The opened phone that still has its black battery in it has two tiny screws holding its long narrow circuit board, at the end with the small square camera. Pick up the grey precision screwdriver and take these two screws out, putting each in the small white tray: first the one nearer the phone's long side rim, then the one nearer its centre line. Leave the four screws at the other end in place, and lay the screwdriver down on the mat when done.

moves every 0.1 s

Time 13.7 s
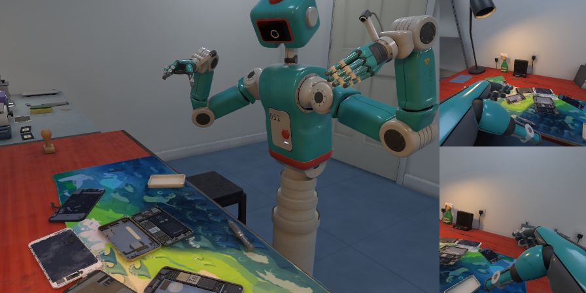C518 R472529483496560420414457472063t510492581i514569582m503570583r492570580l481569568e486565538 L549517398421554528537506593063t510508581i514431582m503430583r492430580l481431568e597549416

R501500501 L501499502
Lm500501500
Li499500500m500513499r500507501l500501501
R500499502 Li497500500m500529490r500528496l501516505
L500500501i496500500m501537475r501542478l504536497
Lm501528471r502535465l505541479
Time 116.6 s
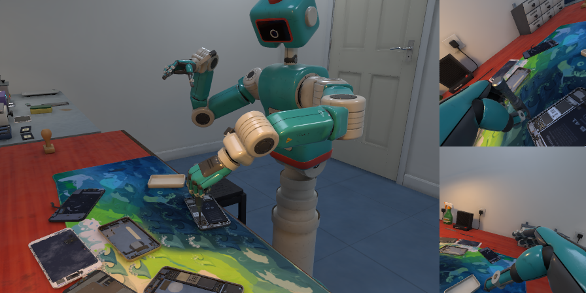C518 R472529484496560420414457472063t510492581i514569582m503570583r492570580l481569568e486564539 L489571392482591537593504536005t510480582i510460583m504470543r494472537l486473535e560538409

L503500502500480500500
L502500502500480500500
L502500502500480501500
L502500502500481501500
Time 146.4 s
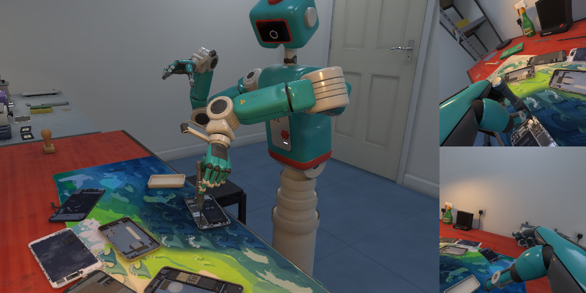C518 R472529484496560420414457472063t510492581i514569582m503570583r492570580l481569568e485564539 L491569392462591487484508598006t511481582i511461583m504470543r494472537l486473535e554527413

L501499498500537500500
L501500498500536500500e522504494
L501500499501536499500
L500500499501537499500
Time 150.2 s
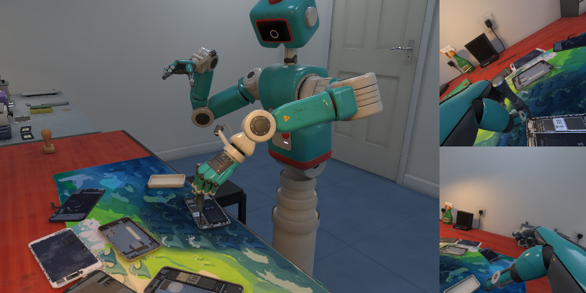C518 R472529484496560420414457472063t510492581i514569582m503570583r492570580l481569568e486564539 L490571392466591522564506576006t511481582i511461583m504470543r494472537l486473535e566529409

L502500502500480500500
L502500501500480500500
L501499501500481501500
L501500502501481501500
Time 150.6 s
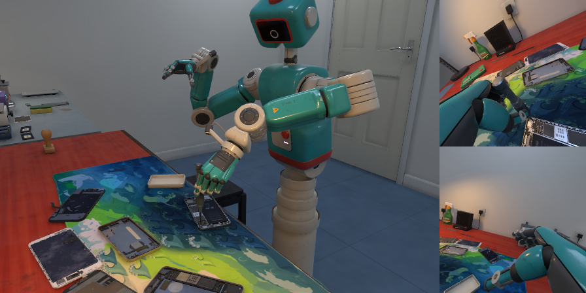C518 R472529484496560420414457472063t510492581i514569582m503570583r492570580l481569568e486564539 L490571392461591511540506591006t511482582i511461583m504470543r494472537l486473535e564528410

L502500502501480500500
L502499502500480500500
L501499502500481500500
L501500502500481500500
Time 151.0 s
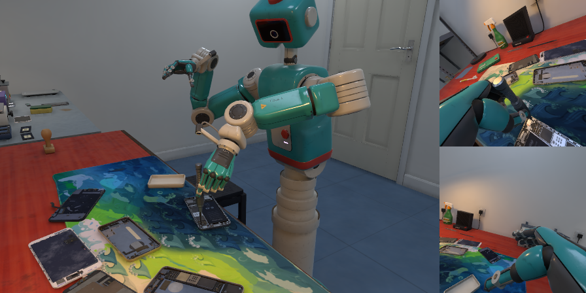C518 R472529484496560420414457472063t510492581i514569582m503570583r492570580l481569568e486564539 L491571392459591501513505599006t511482582i511461583m504470543r494472537l486473535e560527411

L501500502500481500500
L501500502500481501500
L501500502500481501500
L502500502500480500500
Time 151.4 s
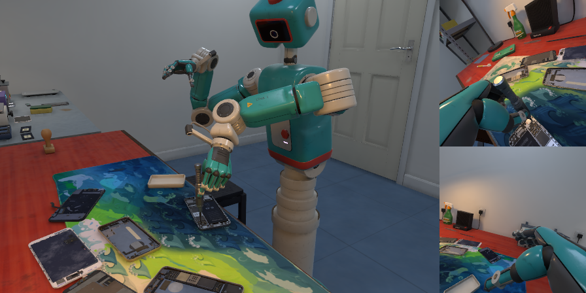C518 R472529484496560420414457472063t510492581i514569582m503570583r492570580l481569568e486564539 L491571392460591489485505599006t511482582i511461583m504470543r494472537l486473535e554527412

L502499502500480500500
L501499502500481500500
L501500502500481500500
L501500502500481500500e480500511
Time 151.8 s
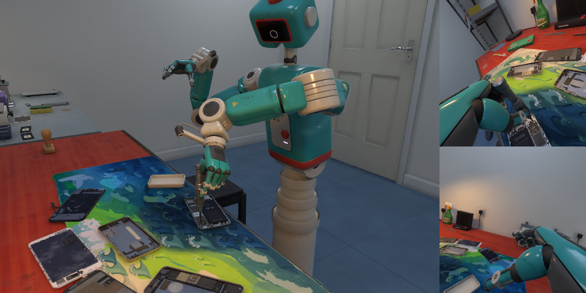C518 R472529484496560420414457472063t510492581i514569582m503570583r492570580l481569568e486564539 L491571392464591480461505592006t511482582i511461583m504470543r494472537l486473535e547528415

L501500502500481500500
L501499501500481500500t500490498i500509497
L501500501500481500500
L501500501500481500500
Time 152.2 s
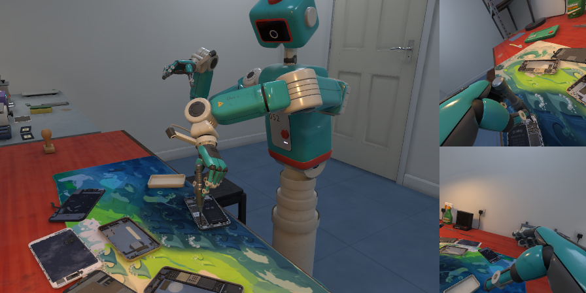C518 R472529484496560420414457472063t510492581i514569582m503570583r492570580l481569568e486564539 L491571393472591469434505575006t511481582i510461583m504470543r494472537l486473535e540528420

L501500502500481501500
L501500502500480501500
L501500501500482500500
L502500501500489500500
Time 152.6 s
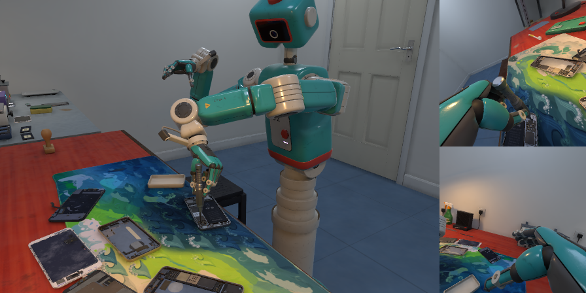C518 R472529484496560420414457472063t510492581i514569582m503570583r492570580l481569568e486564539 L491571393481591463416505554006t511481582i510461583m504470543r494472537l486473535e533532425

hold
hold
L502500500500500500500
hold
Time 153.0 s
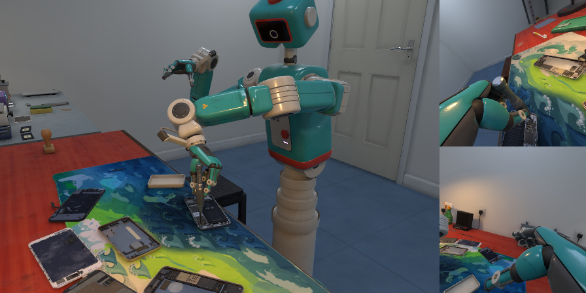C518 R472529484496560420414457472063t510492581i514569582m503570583r492570580l481569568e486564539 L491571393483591462414505551006t511481582i510461583m504470543r494472537l486473535e532532426

Lt499491497
hold
hold
hold
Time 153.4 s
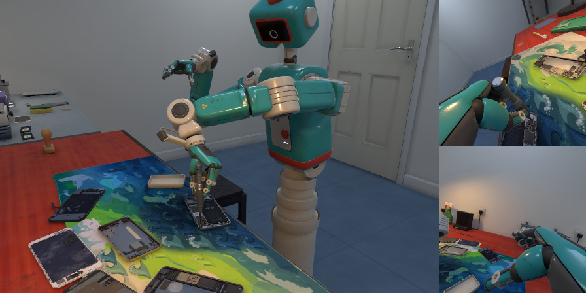C518 R472529484496560420414457472063t510492581i514569582m503570583r492570580l481569568e486564539 L491571393483591462414505551005t510481582i510461583m504470543r494472537l486473535e532532426

hold
hold
L503499501
hold
L502499500
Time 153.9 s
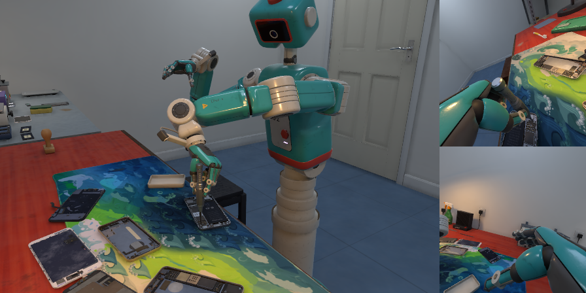C518 R472529484496560420414457472063t510492581i514569582m503570583r492570580l481569568e486564539 L491571393483591462414505551006t510481582i510461583m504470543r494472537l486473535e532532426

L502498500
hold
hold
L503498501
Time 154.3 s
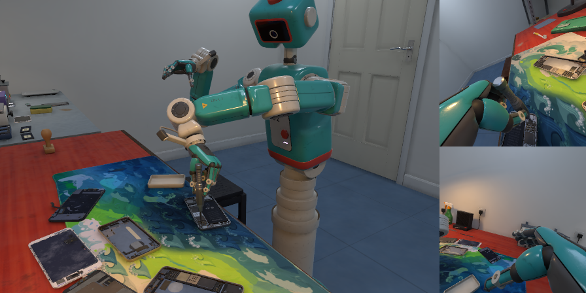C518 R472529484496560420414457472063t510492581i514569582m503570583r492570580l481569568e486564539 L491570393483591462414505551005t509481582i510461583m504470543r494472537l486473535e532532426

hold
L502497501500502500500
L502497500500515500500
L503498499500528500500
